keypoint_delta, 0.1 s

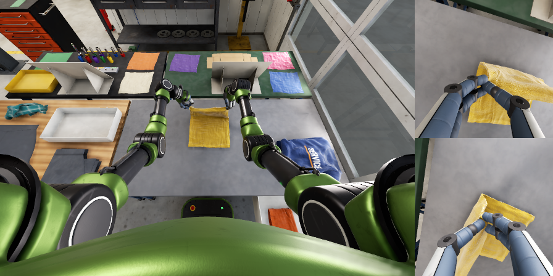R 136 757 637, 0 100 0, 46 0 -89, 0, tips 0 -6 145, 12 6 147, -12 8 146. L -131 757 638, 12 97 22, 98 -14 10, 0, tips 0 6 145, 12 -2 147, -12 0 147. Base. Head 0 62. Camera 1734, 0 89 47, 100 0 0

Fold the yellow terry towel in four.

R499519489500501502504500493t500524486i500478489m500481491 L502518492493504491493502491t500475485i500520489m500520488 B500500500 E501500
